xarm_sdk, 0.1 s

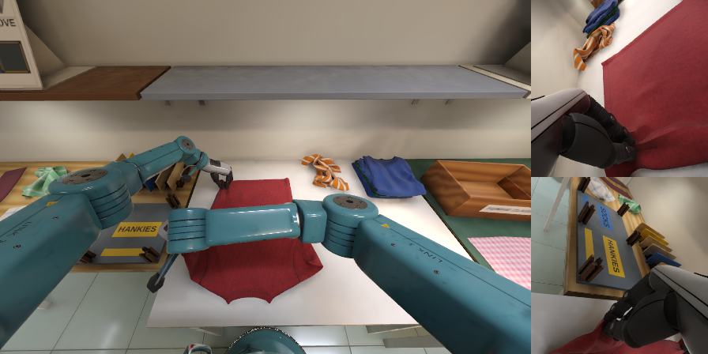R 356 220 867, 0 0 -100, 61 79 0, 0, tips 15 41 124, 23 52 126, 5 40 122. L 634 166 800, 0 0 -100, -31 95 0, 0, tips 16 -39 125, 22 -51 126, 6 -49 125. Base. Head 0 46. Camera 158 0 1339, 70 0 -72, 0 -100 0
right.set_servo_cartesian([355.5, 219.8, 867.1, -179.9, 0.1, 142.1])
right.set_gripper_position(0)
right.move_thumb(14.7, 40.9, 124.0)
right.move_index(22.7, 51.9, 126.2)
right.move_middle(4.6, 39.7, 122.0)
left.set_servo_cartesian([634.2, 165.6, 800.3, -180.0, 0.1, -162.0])
left.set_gripper_position(0)
left.move_thumb(15.9, -38.9, 125.5)
left.move_index(22.2, -50.9, 125.8)
left.move_middle(6.4, -49.2, 125.4)
base.move(0.0, 0.0, 0.0)
head.move(0.0, 45.8)

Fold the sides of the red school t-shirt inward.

right.set_servo_cartesian([356.3, 209.2, 884.4, -179.8, 0.1, 142.1])
right.move_thumb(19.0, 71.2, 108.9)
right.move_index(18.2, 28.9, 115.0)
right.move_middle(5.3, 36.1, 119.8)
left.set_servo_cartesian([633.7, 164.4, 806.1, -179.9, 0.1, -161.9])
left.move_thumb(19.2, -73.8, 107.9)
left.move_index(18.2, -28.2, 114.2)
left.move_middle(4.9, -38.1, 118.9)
base.move(-0.1, 0.0, 0.0)
head.move(0.0, 45.6)
